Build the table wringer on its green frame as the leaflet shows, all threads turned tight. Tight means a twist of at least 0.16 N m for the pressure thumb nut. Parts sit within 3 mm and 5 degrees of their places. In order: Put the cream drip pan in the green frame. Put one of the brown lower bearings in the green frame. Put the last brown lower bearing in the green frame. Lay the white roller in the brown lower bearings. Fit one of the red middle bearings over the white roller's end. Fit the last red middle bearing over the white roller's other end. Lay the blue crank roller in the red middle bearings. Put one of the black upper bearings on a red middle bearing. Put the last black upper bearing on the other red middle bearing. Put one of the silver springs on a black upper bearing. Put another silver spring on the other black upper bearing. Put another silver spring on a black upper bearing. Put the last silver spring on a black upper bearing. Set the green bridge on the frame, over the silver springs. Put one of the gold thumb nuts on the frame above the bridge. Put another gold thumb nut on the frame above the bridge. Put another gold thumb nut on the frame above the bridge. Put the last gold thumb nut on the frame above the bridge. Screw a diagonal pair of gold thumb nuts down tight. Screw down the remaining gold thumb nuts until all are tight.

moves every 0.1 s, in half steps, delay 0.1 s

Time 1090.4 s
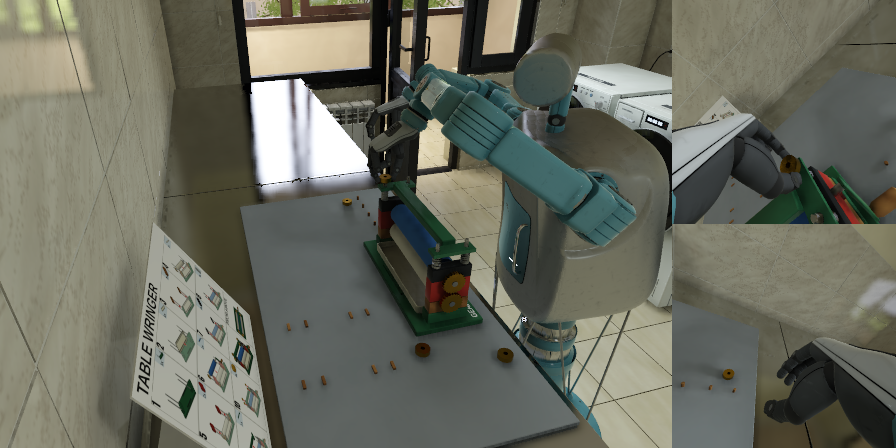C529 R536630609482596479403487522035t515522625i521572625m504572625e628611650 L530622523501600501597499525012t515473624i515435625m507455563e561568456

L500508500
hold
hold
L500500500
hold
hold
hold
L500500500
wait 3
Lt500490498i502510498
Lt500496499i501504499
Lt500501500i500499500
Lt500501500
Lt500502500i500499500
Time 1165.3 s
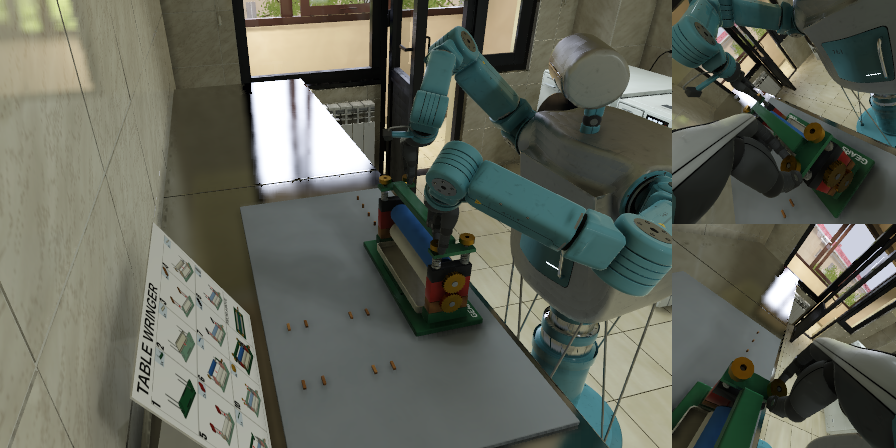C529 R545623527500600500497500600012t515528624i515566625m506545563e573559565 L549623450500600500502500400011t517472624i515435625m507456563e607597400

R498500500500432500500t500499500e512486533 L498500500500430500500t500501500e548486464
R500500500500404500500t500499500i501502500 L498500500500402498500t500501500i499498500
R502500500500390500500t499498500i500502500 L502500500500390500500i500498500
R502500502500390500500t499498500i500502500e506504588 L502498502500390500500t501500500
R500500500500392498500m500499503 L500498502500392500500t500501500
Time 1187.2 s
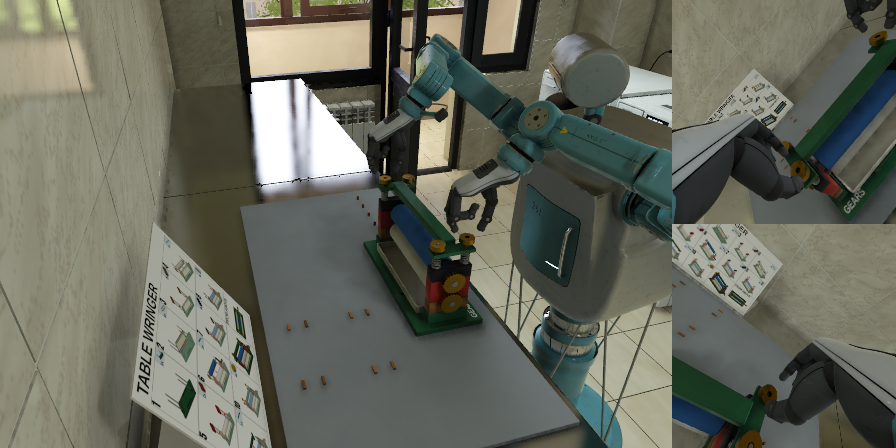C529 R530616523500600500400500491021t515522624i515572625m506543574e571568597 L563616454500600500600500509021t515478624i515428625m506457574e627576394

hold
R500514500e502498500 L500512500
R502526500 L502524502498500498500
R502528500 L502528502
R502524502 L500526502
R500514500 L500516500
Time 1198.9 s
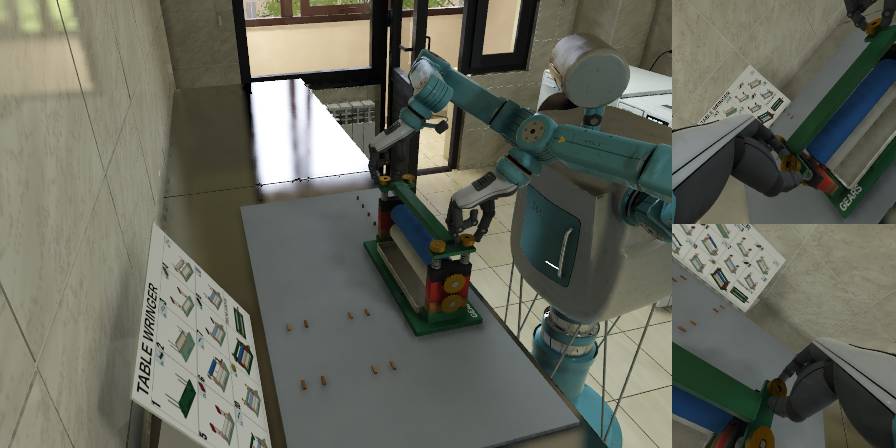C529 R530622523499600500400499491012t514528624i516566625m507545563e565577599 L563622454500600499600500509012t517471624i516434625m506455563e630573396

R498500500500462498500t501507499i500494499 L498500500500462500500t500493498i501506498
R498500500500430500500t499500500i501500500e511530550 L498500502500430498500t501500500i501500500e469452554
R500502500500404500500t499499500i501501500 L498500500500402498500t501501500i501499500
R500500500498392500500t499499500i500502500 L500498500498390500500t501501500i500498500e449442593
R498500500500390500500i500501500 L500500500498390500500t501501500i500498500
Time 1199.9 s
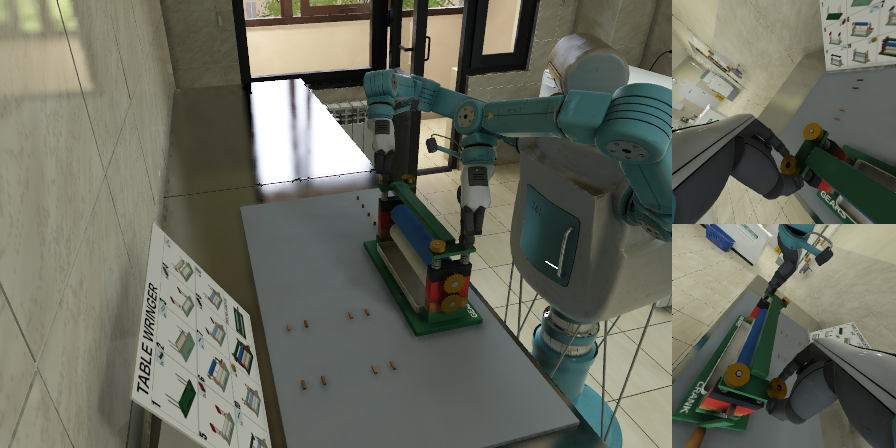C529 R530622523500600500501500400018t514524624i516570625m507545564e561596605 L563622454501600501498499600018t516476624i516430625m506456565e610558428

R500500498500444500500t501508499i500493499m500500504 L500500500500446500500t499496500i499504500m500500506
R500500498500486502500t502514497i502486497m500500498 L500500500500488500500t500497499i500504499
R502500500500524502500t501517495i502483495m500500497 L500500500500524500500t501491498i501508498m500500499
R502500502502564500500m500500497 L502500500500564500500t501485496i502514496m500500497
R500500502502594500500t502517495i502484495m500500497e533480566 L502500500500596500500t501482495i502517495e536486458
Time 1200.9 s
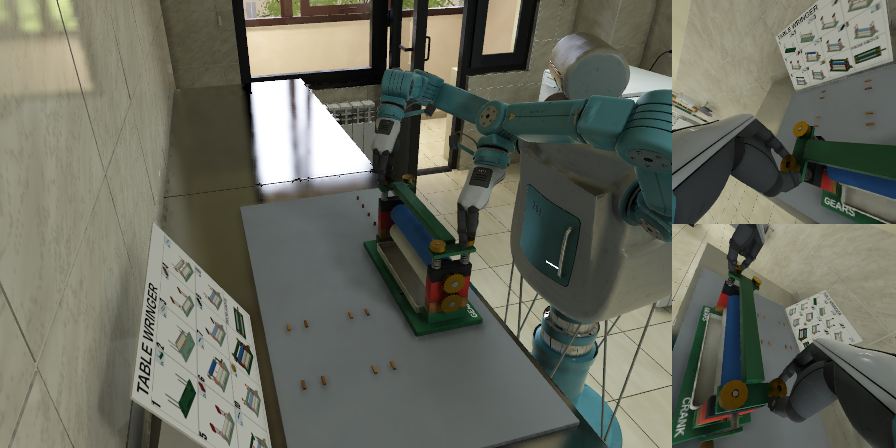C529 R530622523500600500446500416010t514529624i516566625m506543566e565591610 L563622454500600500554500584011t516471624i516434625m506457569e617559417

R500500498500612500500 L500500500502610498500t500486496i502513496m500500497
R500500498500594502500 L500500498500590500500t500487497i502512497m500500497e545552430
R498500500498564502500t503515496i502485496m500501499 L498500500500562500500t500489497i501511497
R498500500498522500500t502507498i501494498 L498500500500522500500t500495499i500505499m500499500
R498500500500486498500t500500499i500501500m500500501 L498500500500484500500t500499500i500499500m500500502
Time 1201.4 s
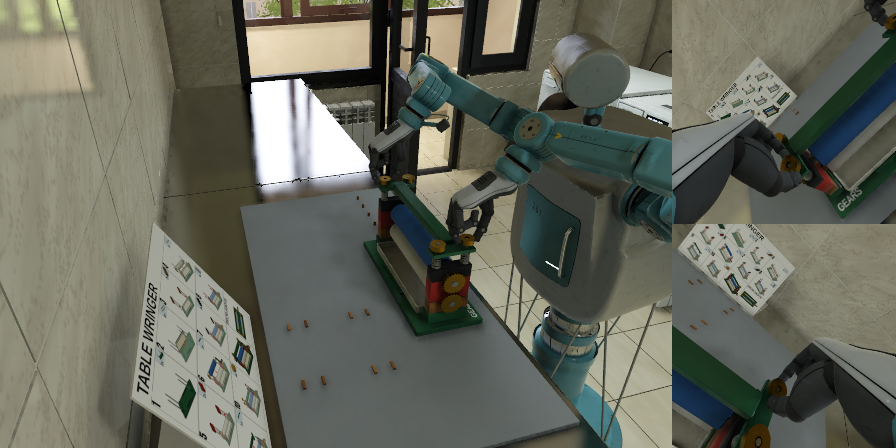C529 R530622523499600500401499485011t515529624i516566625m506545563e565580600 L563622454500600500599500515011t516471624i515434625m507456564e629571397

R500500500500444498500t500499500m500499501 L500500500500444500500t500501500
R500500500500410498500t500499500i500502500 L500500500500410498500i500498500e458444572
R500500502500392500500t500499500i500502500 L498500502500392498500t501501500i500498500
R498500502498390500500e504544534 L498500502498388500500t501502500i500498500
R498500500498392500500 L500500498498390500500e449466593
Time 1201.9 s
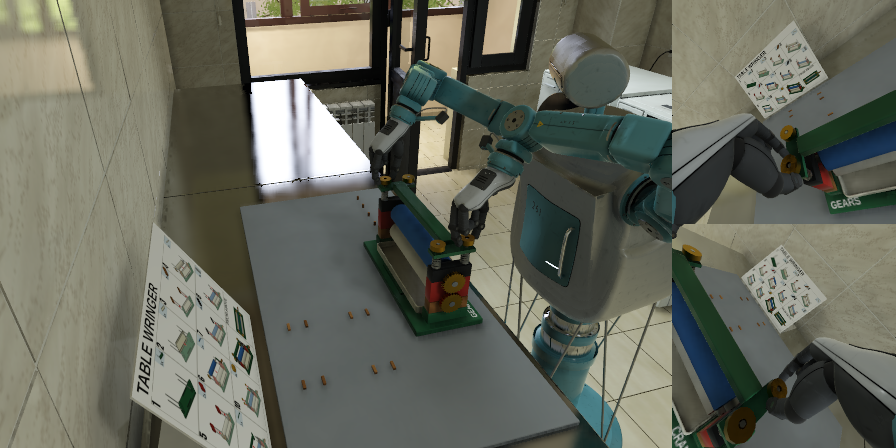C529 R530622523500600501424501435016t515526624i516569625m506544564e566588609 L563622454501600501576499564015t515474625i515431625m507456566e621563409

R498500498498392500500t499499500 L500500498498392500500t500503500m500500504
R500500498500390502500t500498500m500499505 L500500500498392500500m500500506
R498502500500388502500m500499506 L500502500500390500500
R500500500500402500500t500503501i499496500m500500509 L500500500500404500500t500495500i500505500m500500505e468508548
R502500498500430500500 L500500500498432500500
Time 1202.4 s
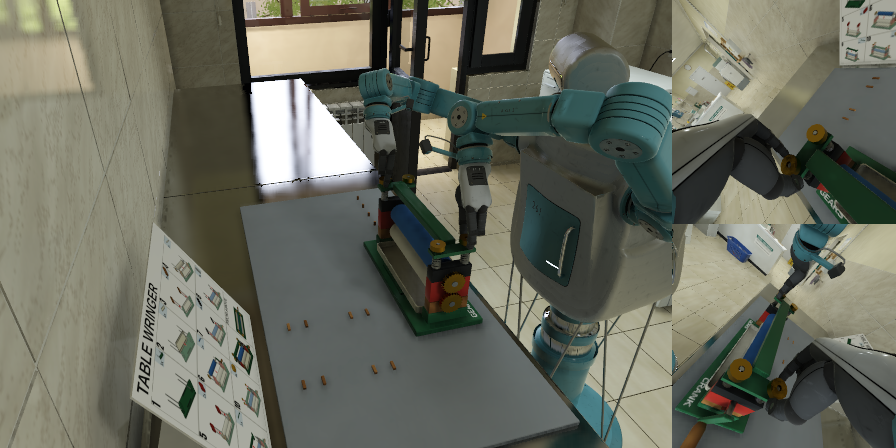C529 R530622524500600500513500401017t515524624i516570625m506543568e560597603 L563622454500600501486499599019t515477625i515429625m507457571e609559429

Li500505500
R500500500500506500500t501504499i501495499m500500501 L502500500500508500500t500495499i500505499
R500500502500548500500t501511497i502489497m500500497e518490541 L500500500500548500500t501488497i501511497m500500497
R500500502502586500500t501516495i502485495 L500500500500586500500t501484495i502515495
R502500502500606502500m500500497 L502500500500606500500t501486496i502513496m500500497
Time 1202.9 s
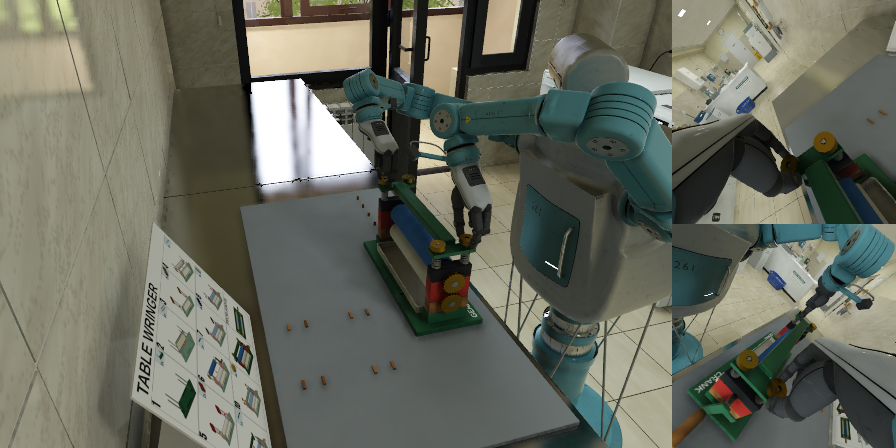C529 R530622523500600500529500404012t515528624i515567625m506543573e558597600 L563622454501600500471500596012t515472625i515433625m507457574e607559432

R500500500500610502500t502516495i502482495m500500497e537468552 L502500500502610500500t500485496i502514496m500500497e547496434
R500498500498608500500m500500497 L500498500502608500500t500483495i503516495m500500497
R500498500498608500500m500500497 L500498500500608500500t499482495i503517495m500500497
R500500500500610500500t503516495i503483495m500500497 L500500500500608500500t499483495m500500497
R500500500500612500500t503515496i503484496m500500497e498444458 L500500500500610500500t499484495i502516496m500500497e555550407
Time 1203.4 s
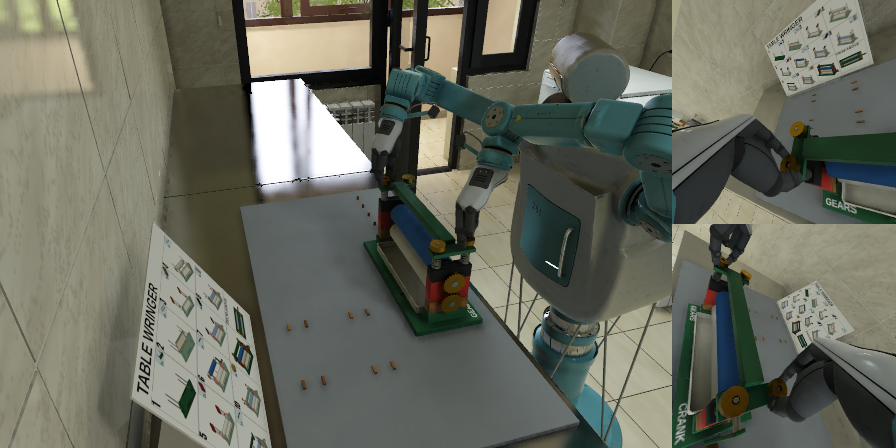C529 R530622523500600501437501422011t514529624i515566625m507544568e566589610 L563622454501600500564500577011t517471624i515434625m507457568e618561414

R500498500498604500500t503514496i503485496m500500497 L500498500502602500500t500485496i502515496m500500497
R500498500498576502500i502486496 L500498500500574500500t500486496i502513496m500500497
R500500500500546500500t502512497i501487496m500501498 L498500500500544500500t499489497i502511497m500499498
R500498500500520500500t503512497i501489497 L498498500500520500500t499490498i502509498m500499498
Rt503511497i501490497m500501499 Lt499491498m500499499
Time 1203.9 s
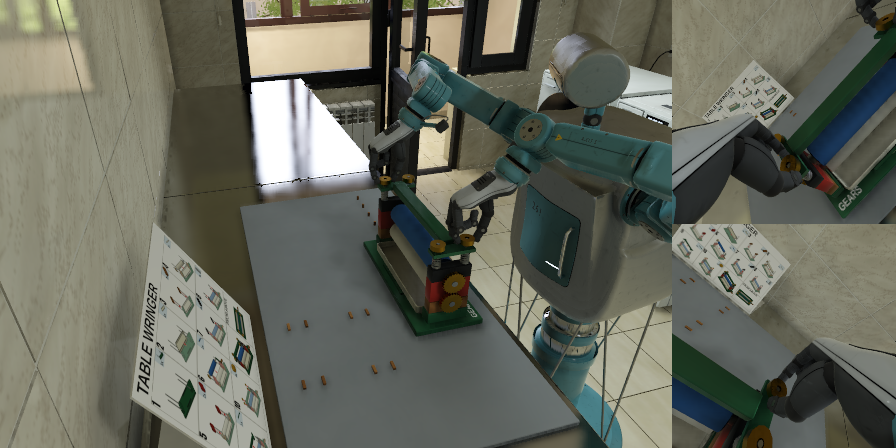C529 R530622523499600500401500488011t514528624i516565625m507544564e565579600 L563622454500600499599500512011t516472624i515434625m507456564e628572396

Ri501491497 L500500500i501508498
Rt502510498 L500500500t498494498i500504499
R500500498500494498500t501506499i500494499 L500500500500494500500t499496499i500503499
R500500500500480500500t500501500i500499500 L500500500500480500500t500499500i500501500e495482514
R500500500500456500500t500499500i500501500 L500500500500454500500t501500500i501500500
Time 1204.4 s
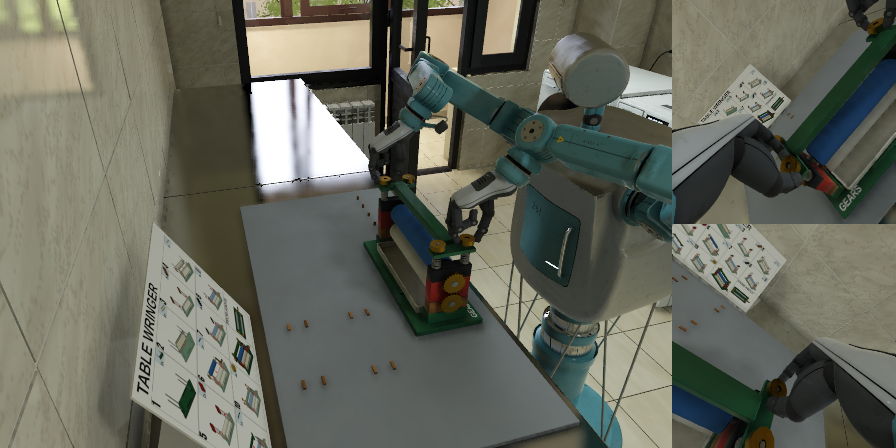C529 R530622523500600500401500489013t515527624i516566625m507545563e565579599 L563622454500600499599500511013t515473625i515434625m507455563e629573396

R500500500500422498500t500499500i501501500e511532550 L500500500500422500500t501501500i501499500
R500500500500398498500t500498500i501501500 L500500500500398500500t501502500i501498500e452444583
R500500502498390500500t500498500i501501500 L500500500500390500500t501502500i500498500
R500500502498390500500i500502500 L500500500500390500500t500503500i499497500e449462593
R498500500500392500500 L498500500500392500500i500499500m500501503
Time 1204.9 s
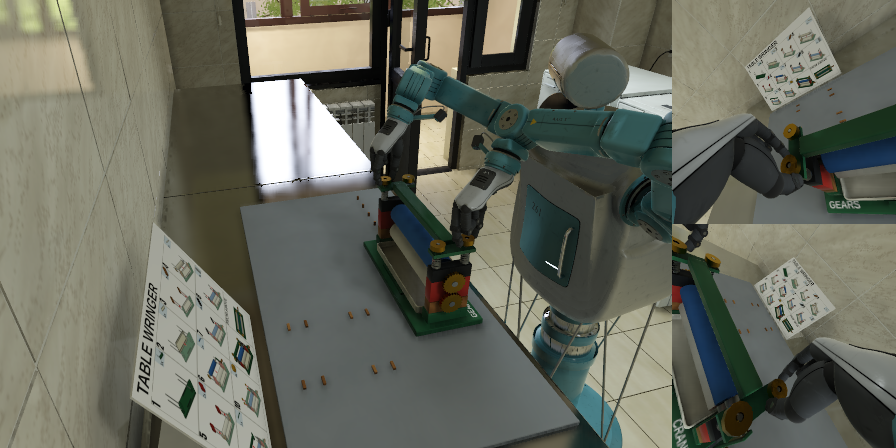C529 R530622523500600501432501427017t515525624i516569625m507545563e566588610 L563622454501600500568499574017t516475625i516431625m507455563e620562412

R498500500500390502500 L500500500498392500500m500501507
R498502500500388502500t500499500m500500501 L500502500498390500500i499500500m500502507
R500502500500394500500t500504500i499497500m500499512e465516436 L500500500500394500500t499495500i499503500m499500508e463506556
R502500498500418500500t500503500i499498500m500499511 L500500500500420500500t499494500i499505500
R502500498500452500500t501509498i501492498m500500506 L500498500500454500500t500496499i501503499
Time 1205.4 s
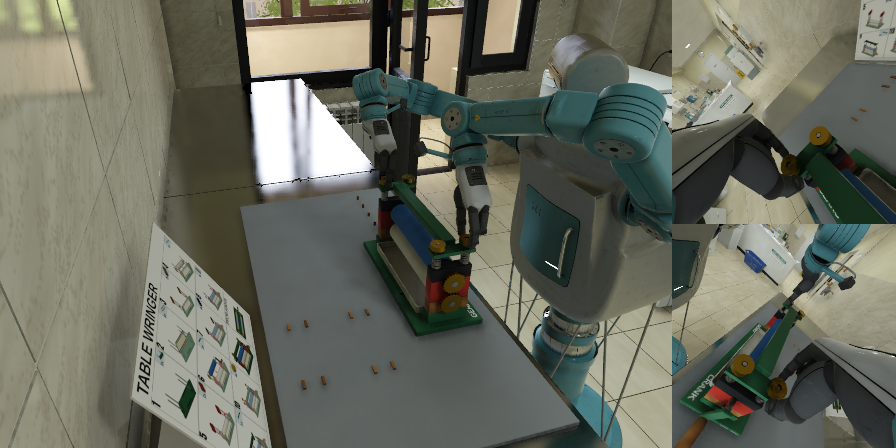C529 R530622524500600500524500403018t515524624i516570626m507544566e559596601 L563622454500600501475500597018t516477625i515430625m507457571e608559431

R500500500500494500500t501514496i502486496m500500498 L500500500500496500500t501491498i502509498m500499499
R500500500500530500500t501517495i502483495 L500502500500532500500t502484496i502515496m500500497
R500500502500570502500m500500497 L500500500500572500500t502482495i502518495
R500500500500600502500t501517495i502484495m500500497e537474568 L500500500500600500500m500500497
R500498500500610500500t503516495m500500497 L500500500500610500500t500482495i502517495m500500497
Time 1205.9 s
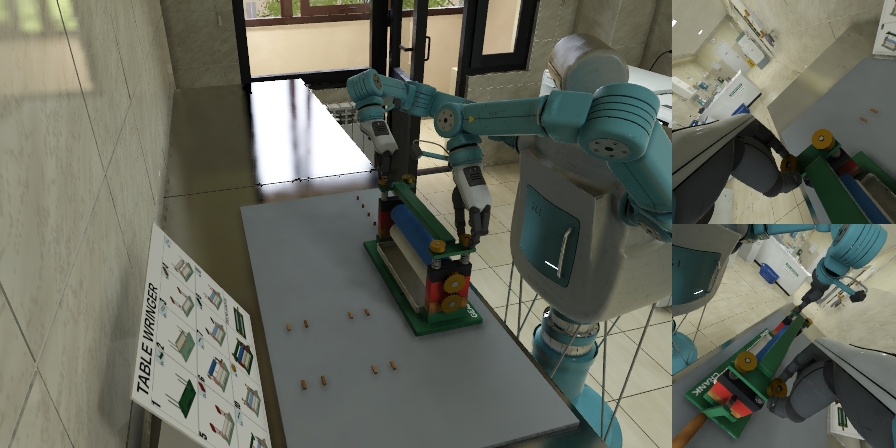C529 R530623523500600500528500404012t515528624i515567625m507543570e560597602 L563622454501600500472500596012t516472624i516433625m506456571e608559430

R500498500500610500500m500500497 L500500500500608500500t500483495m500500497e548502429
R500500500498608500500 L500500500502608500500i503517495m500500497
R500498500498608500500m500500497 L500498500502608500500t500484495i503516495m500500497
R500498498500612500500 L500500500500610500500t500485496i503515496m500500497e555544407
R500498498500610500500 L500500500500608500500t500486496m500500497
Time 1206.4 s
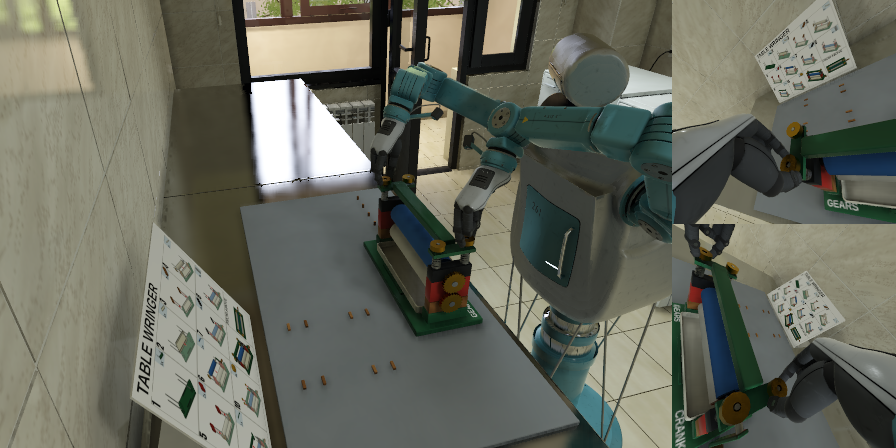C529 R530623523500600501428500430011t514528624i515566625m507544565e567587610 L563622454501600500573499569011t516471624i515434625m506456566e620563410

R500498500498588502500i502485496m500501498e493456448 L500498498500586500500m500499498
R498498500498556500500t503514497i502488497m500501499 L498500500500554500500t500489497i501512497
R498498500500516500500t501505499i500495499 L498500502500514500500t499495499i500504499m500500501
R498500500500478500500t501500500i500501500m500499501 L498500500500476500500t499500500i500499500
R500500500500436498500t501499500i500502500 L500500500500436500500t500501500i501498500e472458547
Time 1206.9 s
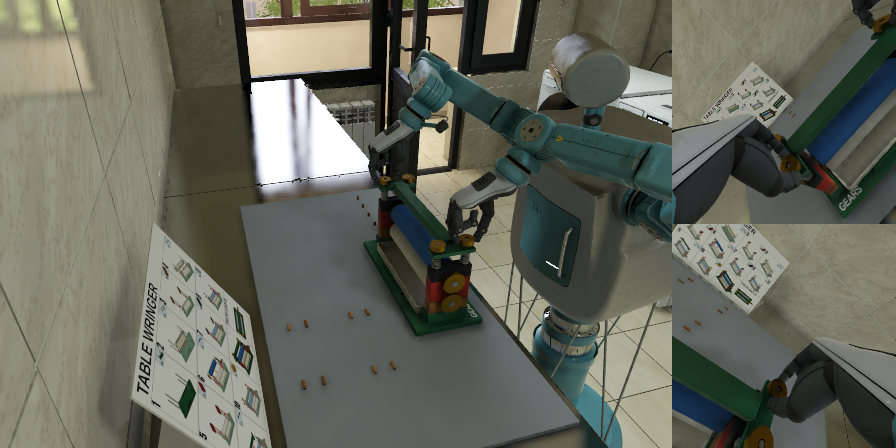C529 R530622523500600500401500486013t514527624i516566625m507545563e565578600 L563622454500600499599500514013t516472624i515434625m506456564e628572397

R500500502500404498500i500502500 L500500500500404500500t500501500i500498500
R500500502500392500500e508546548 L500500500500392500500t501501500i500498500e449444591
R498500500500390500500 L498500500500390500500t501501500i500498500
R500498498500390500500t499500500e482554503 L500500500500388500500t500503500i500499500m500501503
R498502500498388500500 L500502500500388500500m500501506
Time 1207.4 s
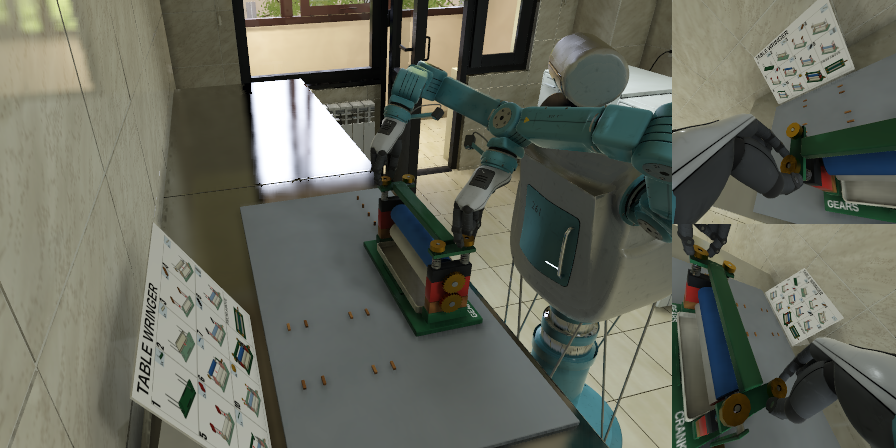C529 R530622523500600501441501419015t515526624i515569625m507543564e566588610 L563622454500600500559499581016t516475625i516430625m506456565e618561415

R498502502498386500500 L500500500498388500500e460488580
R500500500500386502500t501501500m499500508 L500500500498390498500t499497500i499501500m500499507e470486580
R502500498500408502500m499500510 L500498500500412500500t499495500i499504500
R500500498500440500500t501506499i501494499m500500507 L500500500500442502500
R500500500500482500500t501513497i502488497m500501500 L500502500500482500500t500498500i500501500m500500501
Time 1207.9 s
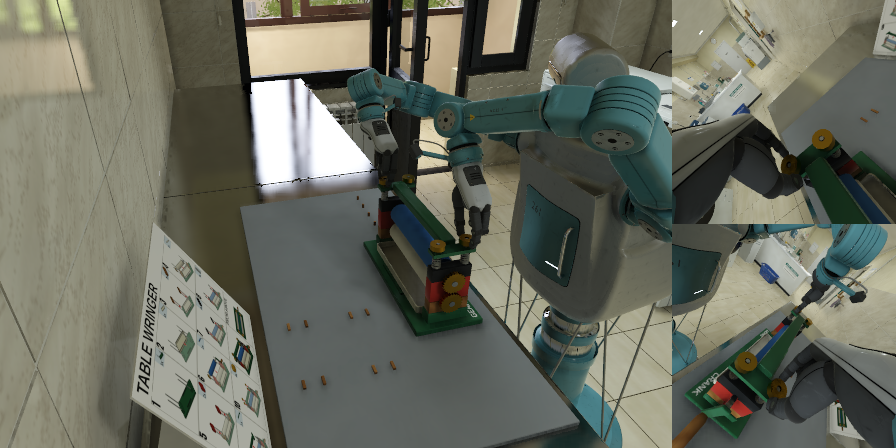C529 R530622523500600500534500406015t515526624i515569625m506543570e558597599 L563622454500600500466500594016t515474625i515430625m506457573e608558434

R500500500500520500500t501518495i502483495m500500497 L500500500500520500500t501492498i501507498m500500499
R500500502502560502500i502485496m500500497 L500500500500560500500t502485496i502513496m500500497
R500500500502594502500t502517495i502484496m500500497 L502500500500594500500t502482494i503517495e536486460
R500500500500608500500m500500497 L502500500500608500500m500500497
R502500500498610500500m500500497e534468546 L502500500500610500500t500483495i502516496m500500497
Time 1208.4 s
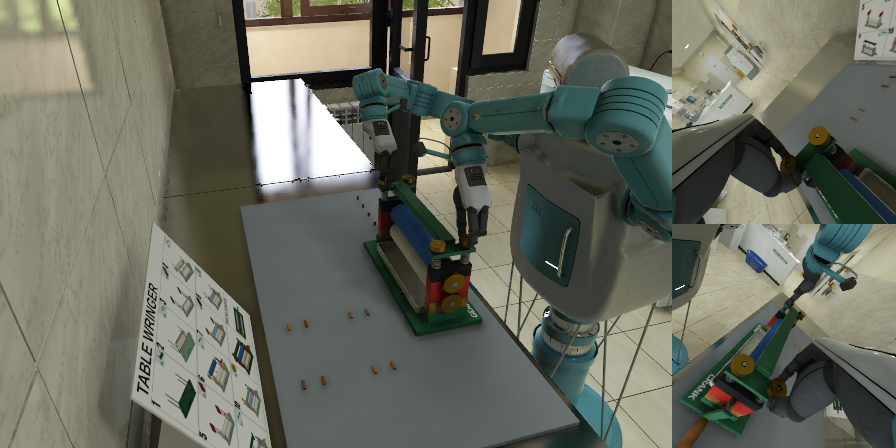C529 R530622523500600501505501400012t515529624i516567625m506543569e561597604 L563622454501600500495500600011t516471624i515433625m506456572e611557430

R500500500498608500500m500500497 L500500498500608500500m500500497
R500500500498608500500 L500498498500608500500m500500497e552524411
R500500498500610500500t503516495m500501497 L500500498502610500500m500500497
R500500498500614500500e495444450 L500500500502612500500e555556403
R498500498500596500500 L498500498502594500500t499485496i503515496m500500497
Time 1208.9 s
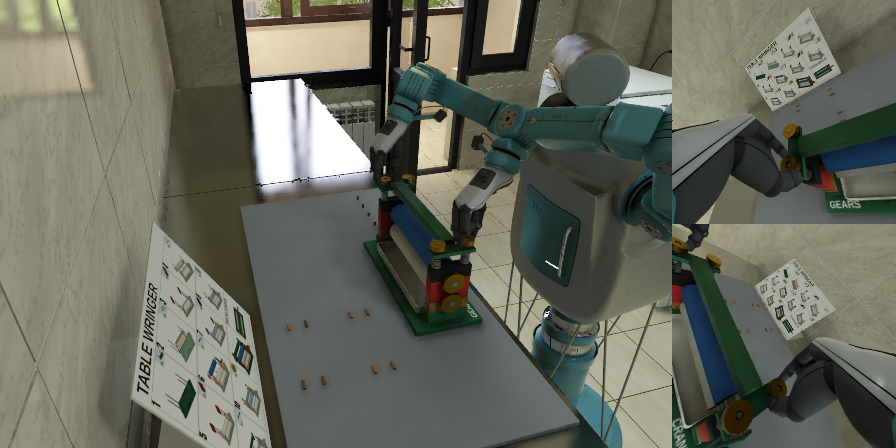C529 R530622523500600501419500441012t515529624i516567625m506544565e566587608 L563622454501600499581500558011t517471624i515433625m506456567e623562409

R498500500498568500500 L498500498500564500500t499486496i503514496m500500497
R498500500498538500500 L498500500500536500500t498486496i502513496
Lt498487496i501512496m500499498
Li501512497
L498498500500500500500t499486496
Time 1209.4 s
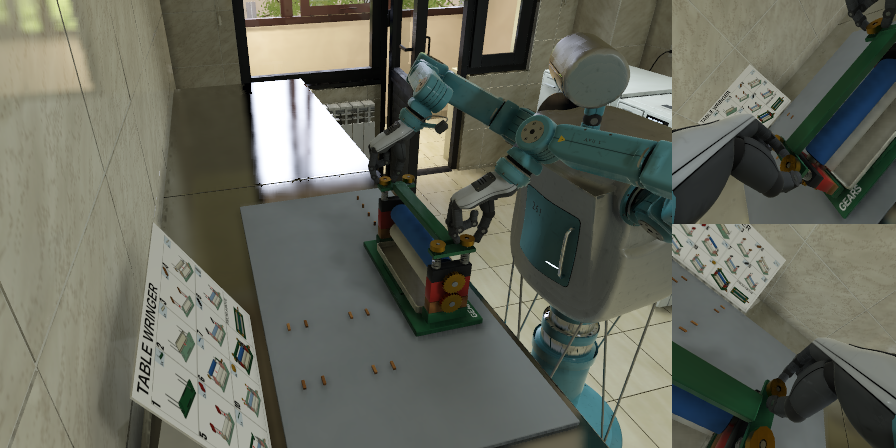C529 R530622523499600500400499491012t516528624i516566625m506544563e564580599 L563622454500600500600500509012t516472624i515434625m507456563e630571396

Lt500484495i503514496
Ri501486496
R500500500500490500500t501508498i501493498 L500500500500490500500t500493498i501507498
R500500500500474500500t500499500i501500500 L500500500500474500500t500501500i499500500
R500500500500446498500i501501500 L498500500500444498500i499499500e478458543
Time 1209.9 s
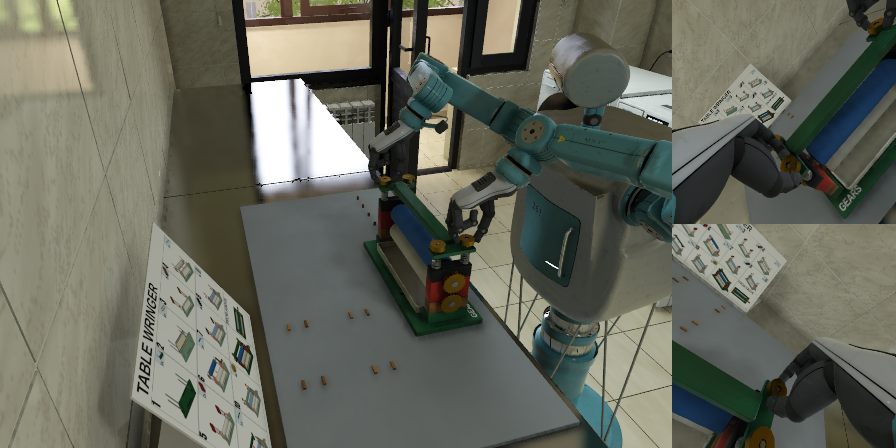C529 R530622523499600500401499488013t516528624i515567625m506544563e564580600 L563622454500600500599500512013t516472624i516434625m507455563e630571397

R500500500500414498500t499498500i500502500e513536555 L498500500500412498500t500501500i499498500
R500500502500394500500 L500500500500394500500t501501500i500498500
R498500502500390500500i500501500 L500500502498390500500t501501500i500498500
R498500500500390500500 L500500500498390500500t500503500m500500501e449466593
R498500500498392500500 L500500500500392500500m500501505
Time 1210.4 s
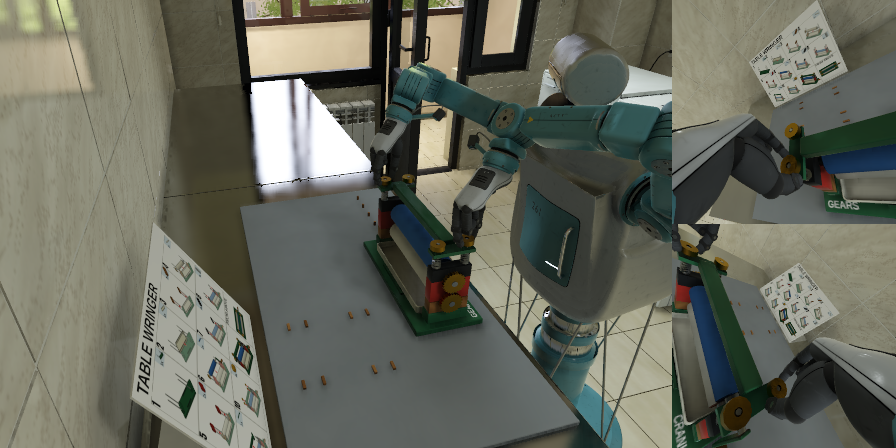C529 R530622523500600501436501423016t516525624i516570625m506544563e566589610 L563622454501600500563499577017t516475624i515431625m507455563e620559415

R500500500498390502500t500498500m500499505 L500500500500392500500m500500506
R500502498500388502500i500501500m500499507 L500502500500390500500m500500506e457504566
R500502498500400500500t499503500i499501500m500500510e465512432 L500502498498402500500t499495500i500505500m500500507
R500500500500426500500t500504500i500497500 L500500500498428500500
R502498500500464502500t501510498i501491498m500500501 L500500500500466500500t500499500i500501500
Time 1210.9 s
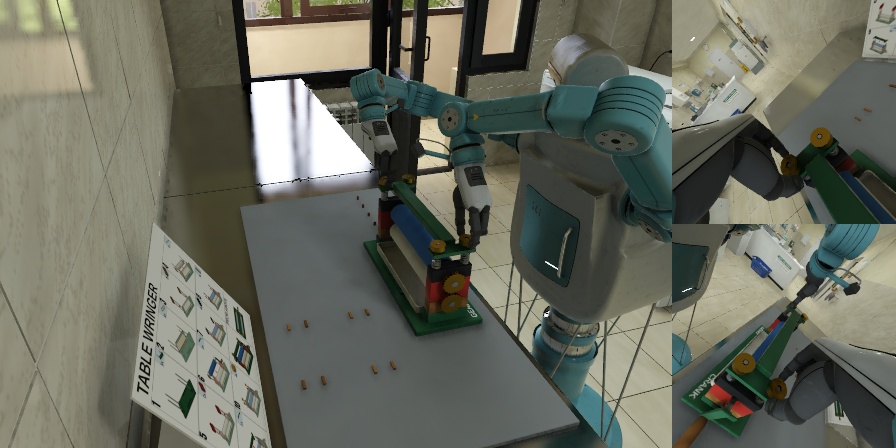C529 R530623523501600500528500404017t515525624i516570625m506543570e559597600 L563622454500600501471500596018t515476624i515430625m507456571e608558433

R502500500500504502500t500502500i500497500m500500501 L500500500500506500500t501496499i501505499
R500502500500544500500 L500500500500544500500t502489497i502512497m500500497
R500500500502582500500t500507499i500494499m500500499e529482559 L502500500500582500500t502483495i503518495
R500500502502604500500t502515496i502486496m500500497 L502500500500604500500m500500497
R502498500500610500500t502516495i502484495 L502498500500610500500t500485496i502515496m500500497e547494436
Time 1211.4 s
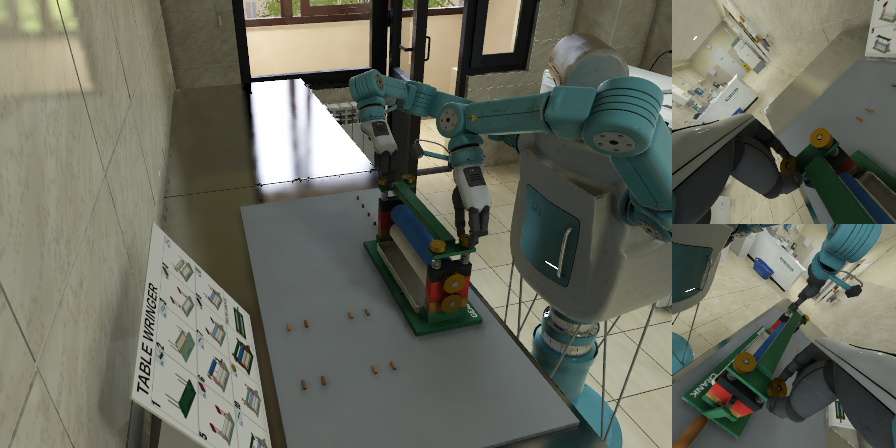C529 R530623523500600501513501401013t515528624i516568625m506543573e560596603 L563623454501600500487500599012t517472624i516434625m507456571e610557431

R502498500498608500500t502516495i502482495m500500497 L500498500502610500500t499483496i502516495m500500497
R502498500498608502500i502483495m500500497 L500498500502608500500m500500497
R502498498498610500500m500500497 L500500500502608500500t499484495m500500497e551534409
R500498498498612500500t503516495m500500497 L500500500500610500500t499485495i502515495m500500497
R500498498500604500500 L500498500500604502500t499487496i502514496m500500497
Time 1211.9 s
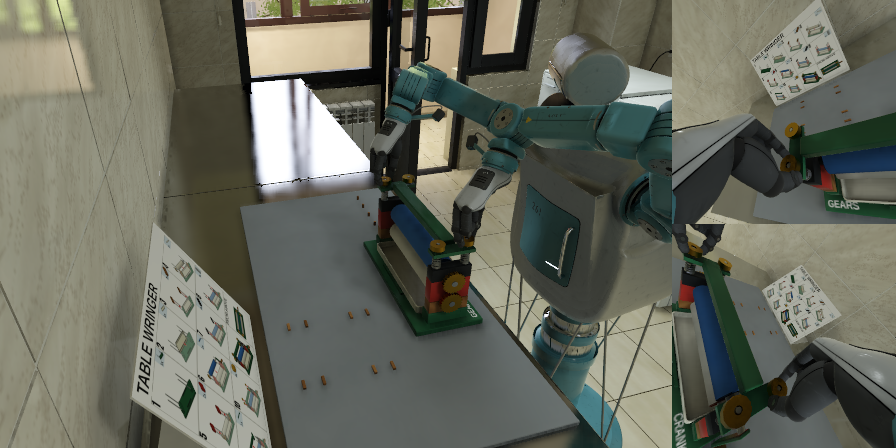C529 R530623523500600500424500435011t514529624i516567625m507544568e567587609 L563623454501600500576499565012t517472624i516434625m507456567e622561411

R498498498500578500500m500500497e491460444 L500498498500578502500m500500497
R498498500500544502500t502511497i501489497m500500499 L500498500500542500500t499491498i501509498m500500499
R500498500500504500500t501503500i500498500m500500501 L500500500500502500500t500498500i500502500m500500501
R500498500502466500500t501500500i500501500 L498500500502464500500t500501500i500499500m500500502e487472527
R500498500502428500500t500499500i500502500 L500500500500426498500t500501500i500499500
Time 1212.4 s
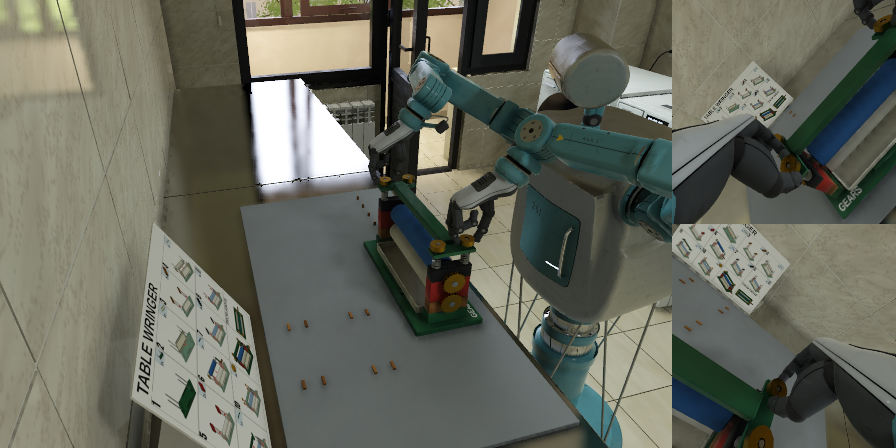C529 R530623523500600500401500484012t514528624i516567625m507544565e565579601 L563623454500600500599500515013t516473624i516433625m507456564e629570397

R500500500500400500500i500503500 L500500500500400498500t500501500i500498500e452440587
R498502502500390498500t499499500 L498500500498390500500t500501500i500498500
R498500502500390500500 L500500500498390500500
R498500500498392500500 L500500500500392500500t500502500m500500503e450476589
R498500500498392500500t500498500m500500503 L500500500500392500500m500501505
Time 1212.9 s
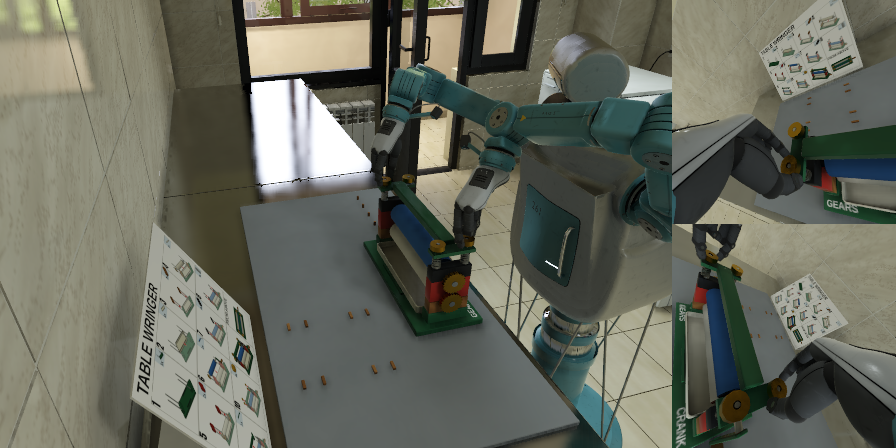C529 R530622523500600501446501416015t514526624i516570625m507544567e566590610 L563622454501600500554500584017t516475624i516430626m507456565e618558417

R498500500500390500500t501497500m500500505e465524450 L500500500500390500500m500500506
R500502498500392500500t501502500i499498500m500500507 L500502500500392500500t499497500i499503500m499500506
R502500498500414500500i500498500 L500500498498418500500i500503499
R500500500500446502500t501509498i500493498m500500501 L500500500498450500500t500491498i501509498m500500501
R502500500500490502500t502515496i502486496m500500497 L502500500500490500500t501486496i502514496m500500497
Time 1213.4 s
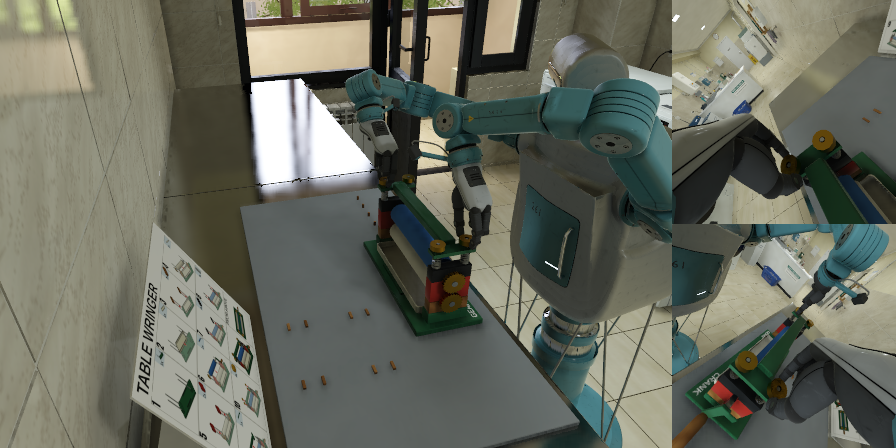C529 R530623523501600500535499406015t515526624i515569625m507543573e558597598 L563622454500600501464500593015t515474624i515431626m506457573e607559433

R500500500500528500500t501518495i502483495e511492523 L500500500500528500500t502482495i502518495e512490493
R500500500502568500500t501517495i502485496m500500497 L500500500500568500500m500500497
R502500500502598500500m500500497 L502500500500598500500m500500497
R500500500500608500500m500500497e539474558 L502500500500610500500t500485496i502514496m500500497
R500500500498608500500t503516496m500500497 L500500500500610500500t499483495i502516495m500500497e548502429
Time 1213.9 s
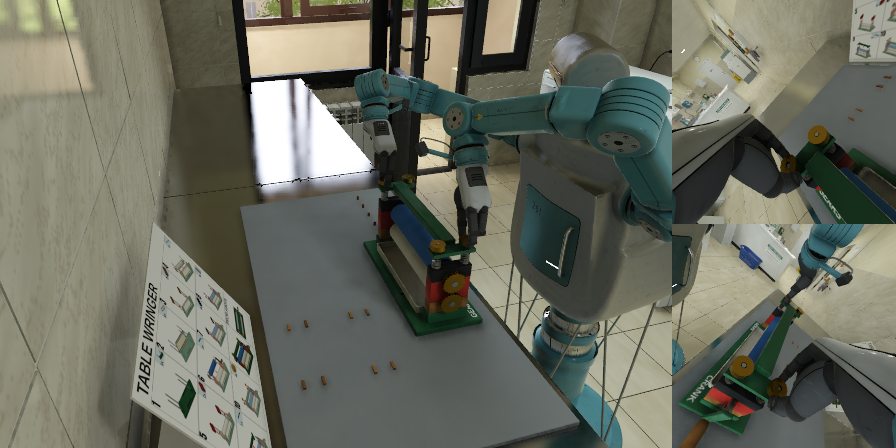C529 R530623523500600501501501400010t514529624i516567625m507543569e562595605 L563623454501600500499500600012t517472624i515434625m506456570e611557429

R500500500498608500500m500500497 L500500500502608500500m500500497
R500500500498610500500 L500500500502608500500m500500497
R500500498500612500500m500500497e502446470 L500500500500610500500t499484495m500500497e555542405
R498500498500612500500 L500500500500610500500
R498500498500590500500 L500500500500588500500
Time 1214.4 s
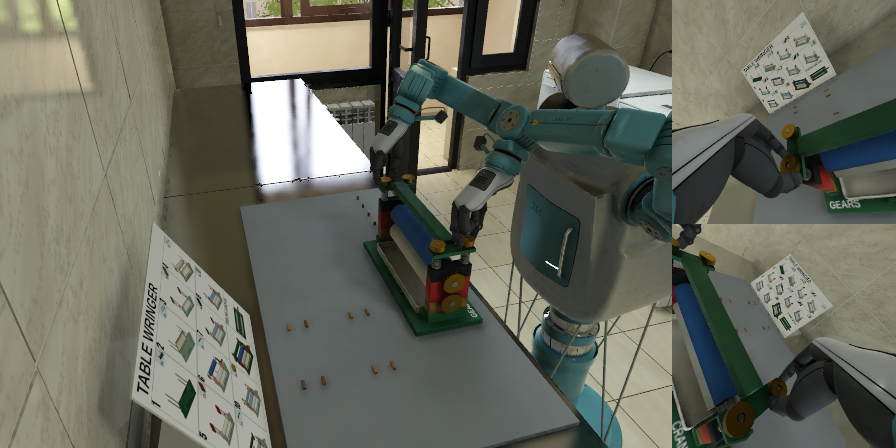C529 R530623523500600501417500445010t514529624i515567625m507543565e567584608 L563623454501600500584500555012t516472624i515434625m506456565e624563407

R498500500498560500500t503516495m500501499 L500500498500558500500m500499499
R498500502498532500500 L498500500500530500500
L498498500502512500500
hold
R498500500500500500500
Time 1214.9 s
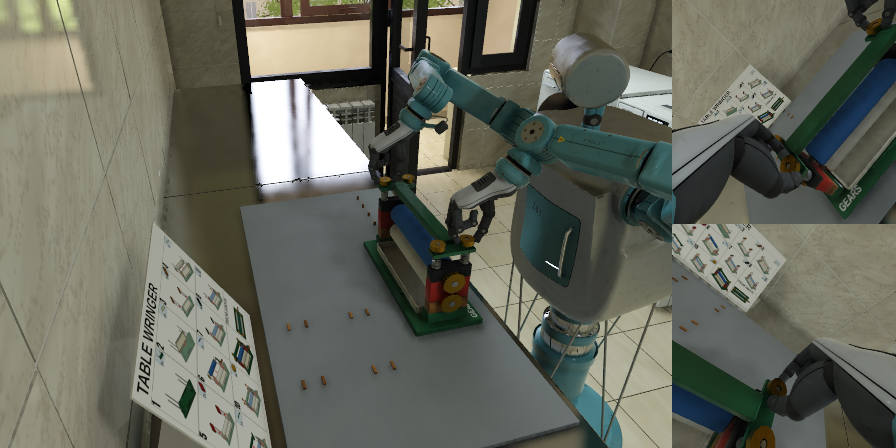C529 R530623523500600500400500491011t515529624i515566625m507544563e565578599 L563623454500600500600500509012t516472624i515434625m506455563e630572396

Rt502514496i502488497 L500500500500498500500t499486496i502514496
R498500500500488500500t501506499i501495499 L500500498500486500500t500494499i501506499e499484512
R498500500500468500500t500499500i500501500 L498500500500468498500t500501500i500499500
R500500500500436498500e510524546 L498500500500438498500t500501500i500499500
R500502500500408498500t500499500i500502500 L500500500500408500500t500501500i500499500
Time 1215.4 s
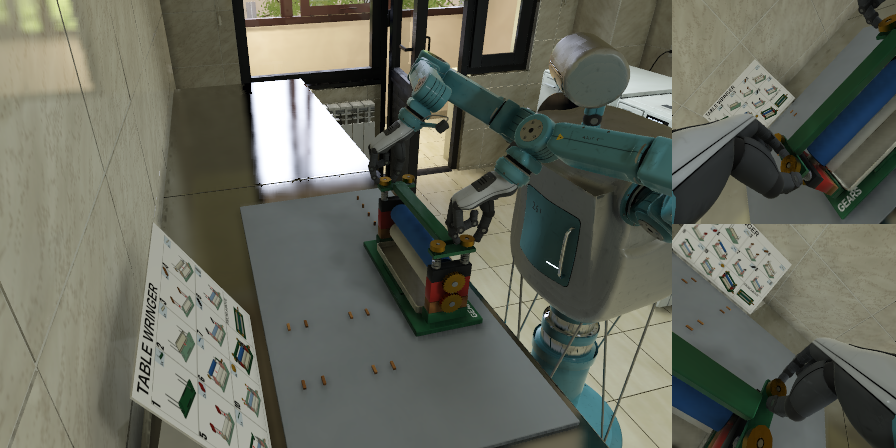C529 R530622523499600500402499481013t516527624i516567625m507544563e566579601 L563622454500600500598500520014t516473624i515433625m506455563e629569399

R500500500498394500500t499498500i500502500 L500500500498394500500t500501500i500499500e449446591
R498500502498394500500 L500500500498394500500
R498498500498392500500e484554507 L500500500498394500500m500500501
R498500498500390500500t500498500m500499503 L500500500500390500500t500501500m500501504
R498502500500386500500t500498500m500500506 L500500500500388500500t500501500e454494578
